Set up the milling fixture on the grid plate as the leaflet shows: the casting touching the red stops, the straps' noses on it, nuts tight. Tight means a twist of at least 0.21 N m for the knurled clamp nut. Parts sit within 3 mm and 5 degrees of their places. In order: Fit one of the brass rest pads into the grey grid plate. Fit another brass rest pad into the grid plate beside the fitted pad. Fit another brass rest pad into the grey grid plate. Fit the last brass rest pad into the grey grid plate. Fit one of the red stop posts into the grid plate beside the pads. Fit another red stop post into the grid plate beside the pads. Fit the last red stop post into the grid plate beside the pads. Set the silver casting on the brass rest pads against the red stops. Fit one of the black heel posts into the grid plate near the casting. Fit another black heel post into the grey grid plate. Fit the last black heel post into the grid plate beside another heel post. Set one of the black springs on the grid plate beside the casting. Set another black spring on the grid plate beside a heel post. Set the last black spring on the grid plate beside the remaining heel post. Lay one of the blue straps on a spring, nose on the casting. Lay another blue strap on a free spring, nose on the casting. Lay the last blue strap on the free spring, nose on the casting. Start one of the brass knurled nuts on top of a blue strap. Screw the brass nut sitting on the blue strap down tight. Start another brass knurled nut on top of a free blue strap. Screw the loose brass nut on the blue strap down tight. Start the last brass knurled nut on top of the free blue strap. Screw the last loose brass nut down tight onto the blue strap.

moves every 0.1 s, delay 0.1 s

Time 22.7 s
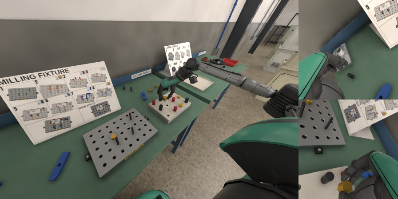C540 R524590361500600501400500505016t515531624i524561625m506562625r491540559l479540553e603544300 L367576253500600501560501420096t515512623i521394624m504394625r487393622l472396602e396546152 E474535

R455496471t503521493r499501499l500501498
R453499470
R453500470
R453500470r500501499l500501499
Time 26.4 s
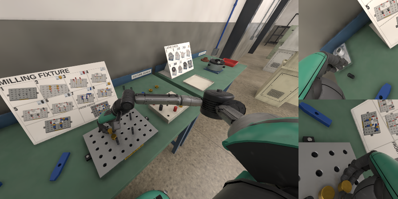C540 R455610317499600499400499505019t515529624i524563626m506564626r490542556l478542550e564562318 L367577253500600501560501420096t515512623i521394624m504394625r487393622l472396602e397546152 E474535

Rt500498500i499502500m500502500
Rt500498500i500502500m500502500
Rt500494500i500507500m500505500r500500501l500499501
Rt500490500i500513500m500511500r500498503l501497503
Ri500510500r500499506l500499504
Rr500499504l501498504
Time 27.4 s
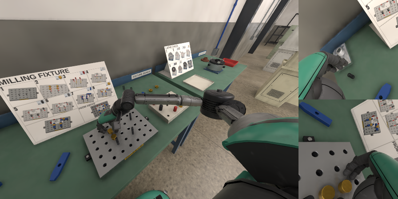C540 R456610317500600499400500505042t515518624i524575626m506576626r490540562l478539557e564562318 L367577253500600501560501420096t515512623i521394624m504394625r487393622l472396602e397546152 E474535

R500477500r500500502
R504468502r500500502
R510466505500499500500r500500502
R522472511500498500500
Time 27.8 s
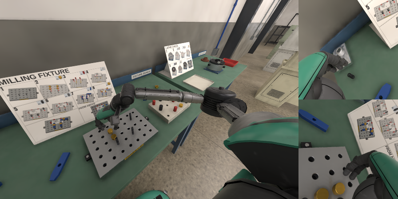C540 R457600317499600500400499505042t515518624i524575626m506576626r490540565l479539559e566558319 L367577253500600501560501420096t515512623i521394624m504394625r487393622l472396602e397546152 E474535

R534481517499497500500
R543490522499496500500
R548497524500496500500
R550501524500496499500
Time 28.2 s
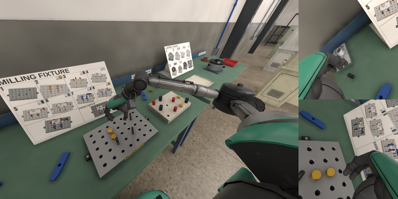C540 R469593324499600499400499501042t515518624i524575626m506576626r490540566l479539559e577554316 L367577253500600501560501420096t515512623i521394624m504394625r487393622l472396602e397546152 E474535

R549501524499496499500
R549501525499496500500e531486482
R549501526500496500500
R549501525500496500500
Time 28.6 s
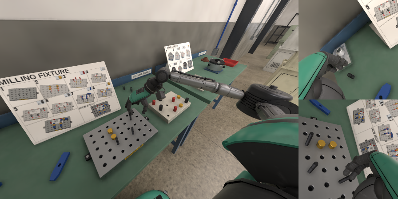C540 R491593335499600499400499495042t515518624i524575626m506576626r490540566l479539559e593549308 L367576253500600501560501420096t515512623i521394624m504394625r487393622l472396602e397546152 E474535

R550501524500497499500
R550501524500497499500
R549501525500496500500
R549501525499496500500
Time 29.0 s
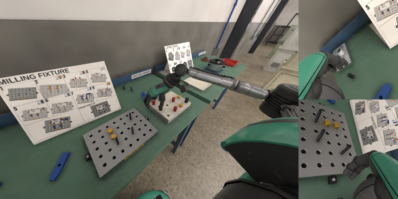C540 R512593346499600500400499490042t515518624i524575626m506576626r490540566l479539559e603545300 L367576253500600501560501420096t515512623i521394624m504394625r487393622l472396602e397546152 E474535

R549501525500496499500
R549501525500496499500
R549501525500496499500
R548503524500496499500
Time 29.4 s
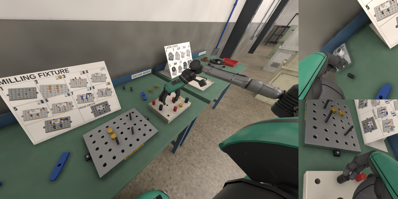C540 R534594357499600500401499484042t515518624i524575626m506576626r490540566l479539559e606543297 L367576253500600501560501420096t515512623i521394624m504394625r487393622l472396602e397546152 E474535

R544507522500496499500
R531515515
R516521508
R505515503
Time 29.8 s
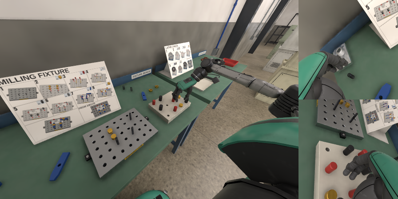C540 R553598366500600499402499479042t515518624i524575626m506576626r490540566l479539559e605545298 L367576253500600501560501420096t515512623i521394624m504394625r487393622l472396602e396546152 E474535

hold
R500500500
hold
R500501499t500503500i500496500m500497500
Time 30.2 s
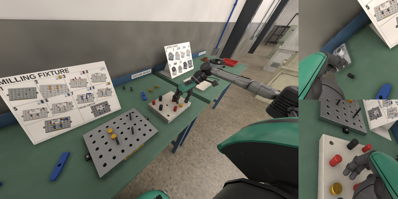C540 R554601367500600500402500479042t515518624i524575626m506576626r490540566l479539559e605545298 L367576253500600501560501420096t515512623i521394624m504394625r487393622l472396602e397546152 E474535

R501503497500499500500t500505500i500494500m500494500
R502505496t500505500i500494500
R502509496t500505500i500495500m500495500
R501511497t500501500m500498500
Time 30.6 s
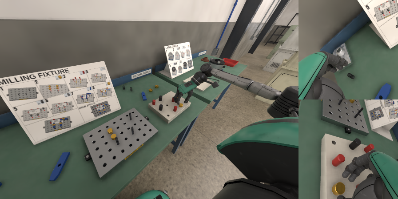C540 R554603365500600500402500478031t515523624i524569626m506570626r490540566l479539559e605545298 L367576253500600501560501420096t515512623i521394624m504394625r487393622l472396602e397546152 E474535

R501510498t501508498i499495498m500495498r500500499l500501499
R500507500t500501500i500499500m500499500r499500500l500500501
R500504500t500501500i500501500l500500501
Rr500500501l500500501
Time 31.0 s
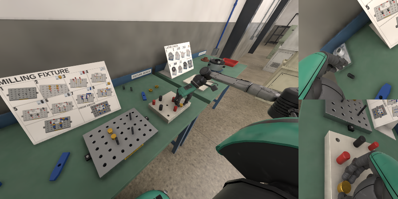C540 R554607365500600500402500478025t515527624i523566625m506567625r490540565l479539559e605545298 L367576253500600501560501420096t515512623i521394624m504394625r487393622l472396602e397546152 E474535

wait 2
Rt500505500i500495500m500494500
hold
Ri500495500m500494500
Rt500499500i500495500m500499500
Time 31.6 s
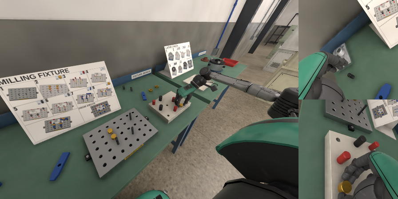C540 R554607365500600500402500478020t515529624i524564626m506564626r490540566l479539560e605546298 L367576253500600501560501420096t515512623i521394624m504394625r487393622l472396602e397546152 E474535

Ri500495500
Rt500501500i500499500m500498499
Rt501511498i499498499m500494498r500500499l500500499
Rt501515496i499496498m500493497r500500497l501500497
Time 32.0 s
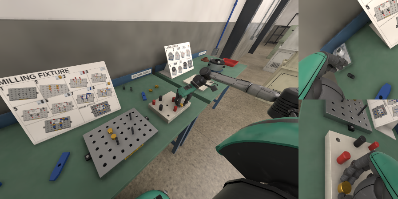C540 R554607365500600500402500478020t515527625i524561626m506563626r490540566l479539560e605546298 L367576253500600501560501420096t515512623i521394624m504394625r487393622l472396602e397546152 E474535

R500493500t501516496i499494498m500493497
R500482500t501515495i499493497m500492496r500500497
R496472498r500500497l501500497
R488467494t501516495i499493498m499491497
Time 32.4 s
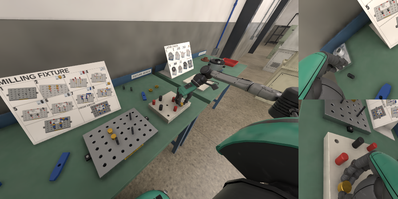C540 R554602365500600500402500479016t516530624i524561625m507562625r490540563l479539557e606544297 L367576253500600501560501420096t515512623i521394624m504394625r487393622l472396602e397546152 E474535

R478469488t501519494i499492497m499490496r500500497
R468478483t501521493i498491497m499489496r500500497l500500498
R460487479l500500498
R455496476500500501500r500501497
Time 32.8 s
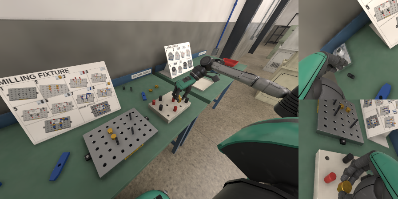C540 R543591359500600500402500478016t515530624i524560625m506562625r490540559l479539554e607542296 L367576253500600501560501420096t515512623i521394624m504394625r487393622l472396602e397546152 E474535

R452502474t502520493m500489495l500501498e498499503
R451505473
R451505474
R452506474r499501499l500501499
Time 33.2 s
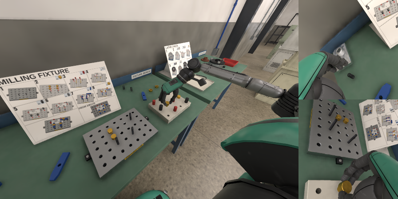C540 R522592348500600500402500478016t516531624i523561625m506562625r491541557l479540552e604544299 L367576253500600501560501420096t515512623i521394624m504394625r487393622l472396602e397546152 E474535

R452506474
R451506473
R451506473t501520493r500502499l500501500
R451505474
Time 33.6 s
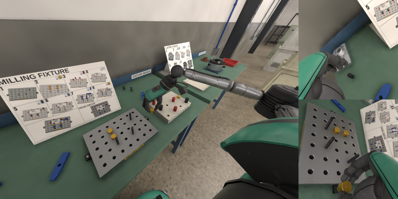C540 R504594337500600500402500479016t516531624i523561625m506562625r490542556l478541551e599548304 L367576253500600501560501420096t515512623i521394624m504394625r487393622l472396602e397546152 E474535

R452506474e472510519
R453508474
R463514480501500500500
R478521488
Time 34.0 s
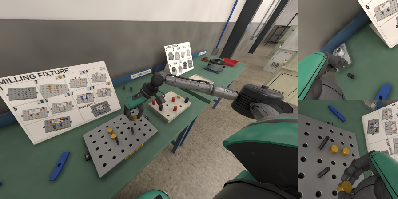C540 R481598324500600500402500478016t516531624i523561625m506562625r490543556l478542551e584554313 L367576253500600501560501420096t515512623i521394624m504394625r487393622l472396602e397546152 E474535

R491519495
R498510498
hold
hold
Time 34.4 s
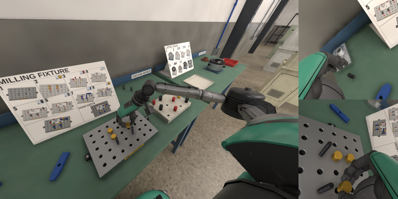C540 R477604322500600500402500478016t516531624i523561625m506562625r490543556l478542551e582556313 L367576253500600501560501420096t515512623i521394624m504394625r487393622l472396602e397546152 E474535

hold
R501501500
R501503500499500500500
R501506500
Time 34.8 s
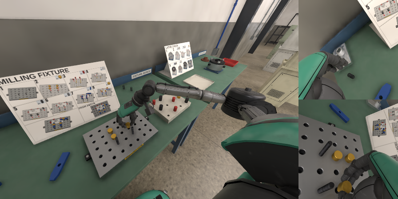C540 R477605322500600500402500479016t516531624i523561625m506562625r490543556l478542551e582557313 L367576253500600501560501420096t515512623i521394624m504394625r487393622l472396602e397546152 E474535

R501508499
R500510499
R500510500
R500507500
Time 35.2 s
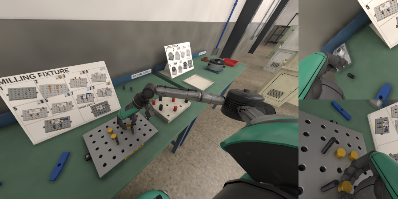C540 R477609322500600499402500478016t516531624i523561625m506562625r490543556l478542551e582558313 L367576253500600501560501420096t515512623i521394624m504394625r487393622l472396602e397546152 E474535

hold
hold
Rt500515495i499494498m500492496
Rt500505499i500498500m500497499
Rt500499500i500501500m500501500
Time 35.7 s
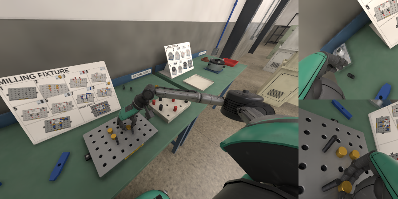C540 R477610322500600500402500478016t515530624i523561625m506562625r490543556l478542551e582558313 L367576253500600501560501420096t515512623i521394624m504394625r487393622l472396602e397546152 E474535

Rt500499500i500501500m500501500
Rt500499500i500502500m500502500
Rt500498500i500503500m500502500
Rt500495500i500507500m500507500r500499501l500499501
Rt500489500i500512500m500512500r500499502l500500503
Rt500491500m500510500r500498506l500499503
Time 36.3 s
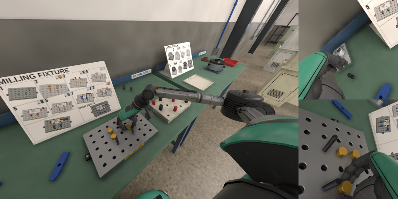C540 R477610322500600499402500478031t515524624i524569625m506570625r490542557l478541552e582558313 L367576253500600501560501420096t515512623i521394624m504394625r487393622l472396602e397546152 E474535

Rt500495500r500499504l501498506
Rr500499507
Rr500499505l500500503
R500498500l500500502
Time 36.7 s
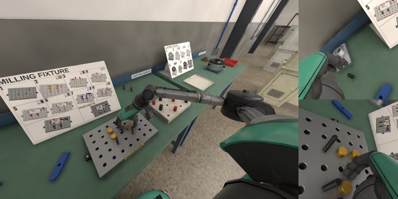C540 R477610322500600499402500478042t515518624i524575625m506576626r490541563l479539557e582558313 L367576253500600501560501420096t515512623i521394624m504394625r487393622l472396602e397546152 E474535

R501488500
R503476502r500500501
R508469507500501500500l501500501
R515468513500502500500
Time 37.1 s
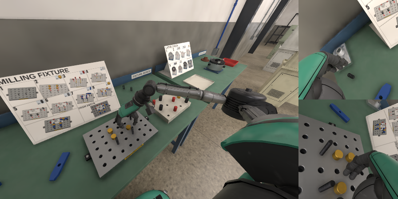C540 R478603323500600500402500479042t515518624i524575625m506576626r490540566l478539559e582557313 L367576253500600501560501420096t515512623i521394624m504394625r487393622l472396602e397546152 E474535

R525473521500502500500
R533482527500503500500
R538491532500504500500e522486488
R540496534500504500500
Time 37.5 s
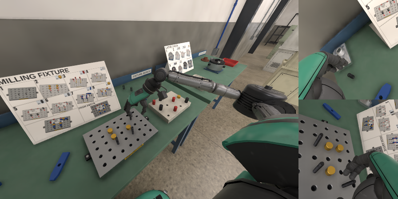C540 R489593333499600500401499483042t515519624i524575625m506576626r490540566l479539559e589551310 L367576253500600501560501420096t515512623i521394624m504394625r487393622l472396602e397546152 E474535

R542499535500504500500
R543501535499504500500
R543501536500504499500
R542501536500504499500
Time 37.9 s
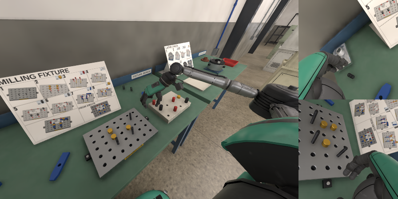C540 R508593349499600500401499489042t515519624i524575625m506576626r490540566l479539559e598547305 L367576253500600501560501420096t515512623i521394624m504394625r487393622l472396602e397546152 E474535

R542501536500504500500
R543501536500504500500
R543500536501504499500
R542500535501504499500
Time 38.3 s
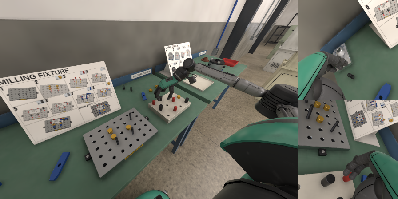C540 R529593366499600500400499496042t515518624i524575625m506576626r490540566l479539559e600546303 L367576253500600501560501420096t515512623i521394624m504394625r487393622l472396602e397546152 E474535

R542501535500505499500e494497507
R542501536500505499500e491499508
R542502536501504500500
R539507533501503500500
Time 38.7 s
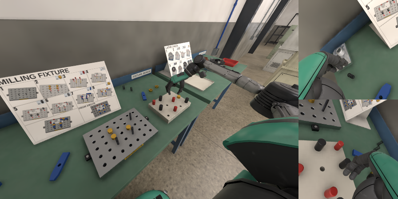C540 R547594382499600500400499502042t515518624i524575625m506576626r490540566l479539559e596547306 L367576253500600501560501420096t515512623i521394624m504394625r487393622l472396602e397546152 E474535

R527515523500503499500
R513521511
R505516504
hold
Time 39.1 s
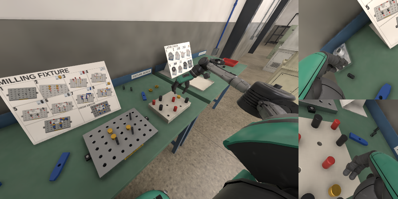C540 R555601388499600499400499505042t515518624i524575625m506576626r490540566l479539559e591549309 L367576253500600501560501420096t515512623i521394624m504394625r487393622l472396602e397546152 E474535

hold
hold
R500502497501500500500t500503500i500498500m500497500
R501506494t500505500i500495500m500495500
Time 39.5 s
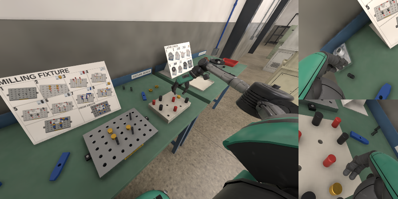C540 R555601388500600500400500505041t515519624i524575625m506575626r490540566l479539559e592549309 L367576253500600501560501420096t515512623i521394624m504394625r487393622l472396602e397546152 E474535

R502509495m500495500
R501510497t500504500i500495500m500495500
R500509499t499500500i500499500m500499500
R500507500t500506499i500497500m500497499r500500499l500500499
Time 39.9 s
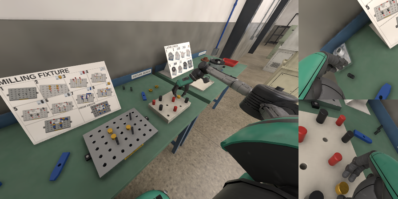C540 R555605387500600500400500505031t515524624i524569625m506570626r490540566l479539559e593550308 L367576253500600501560501420096t515512623i521394624m504394625r487393622l472396602e396546152 E474535

R500504500t500501500i500499500m500499500r499500500l500499500
Rt500504499i500498499m500497499r500500499
Rt501511497i499494498m500493498r500500498l500500498
Rt500502500i500499500m500499500r501500500l500501500
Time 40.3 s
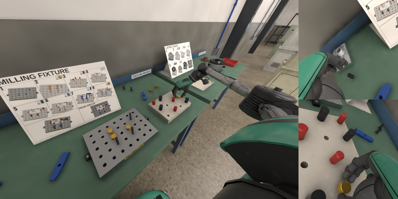C540 R555607387500600501400500505023t515528623i524566624m506566624r490540565l479539559e593551308 L367576253500600501560501420096t515512623i521394624m504394625r487393622l472396602e397546152 E474535

Rt500506499i500497500m500498499r500500498l500501499
Rt501510498i499496500m500496499r500500497l500501498
R499498500t502517495i499492498m499493497
R499488500r500500497l501501498
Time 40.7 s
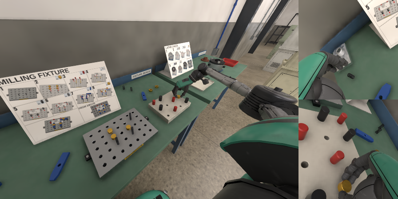C540 R555606387500600500400500505018t516531623i523564625m506564624r490540562l478540556e593551308 L367576253500600501560501420096t515512623i521394624m504394625r487393622l472396602e396546152 E474535

R499477500t501517494i499491497m500491497r500500497l501501498
R497469498t501516495i499491498l501501498
R493468495t500510498i499494499m500494499r500500497l500500498
R481473488t500511497r500501497l500500498
